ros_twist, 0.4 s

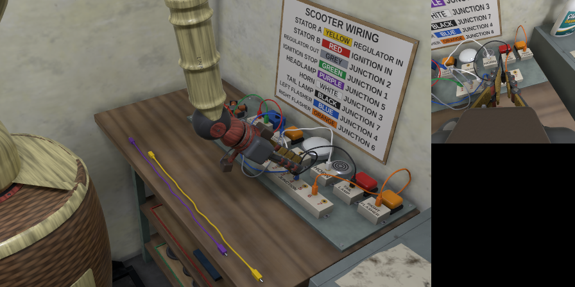R -222 -627 147, -31 -72 -62, -91 42 -3, 11. Base. Camera -707 133 806, 58 -59 -56, -71 -71 0

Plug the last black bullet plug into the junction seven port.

twist: {linear: {x: -0.126, y: -0.051, z: -0.052}, angular: {x: -0.58, y: 0.21, z: 0.34}}
gripper: {position: 0.000}
cmd_vel: {linear: {x: 0.000, y: 0.000}, angular: {z: 0.000}}
